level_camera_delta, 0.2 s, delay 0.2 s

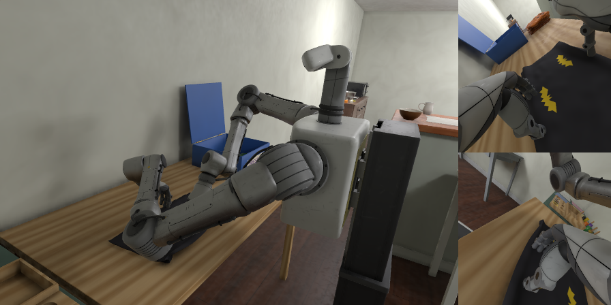R -67 604 1008, 0 100 -1, -44 -1 -90, 68, tips 12 9 134, 24 93 135, 7 93 135, -11 94 131. L -234 606 1090, 1 100 1, -44 1 -90, 69, tips 12 -8 134, 25 -93 135, 7 -93 135, -11 -94 131. Base. Camera 1426, 2 31 95, 100 -7 0

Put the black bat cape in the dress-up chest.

R500509500500500500499t500500500i500499500m500499500r500499500 L500509500500500500499t500499500i500500500m500500500r500500500
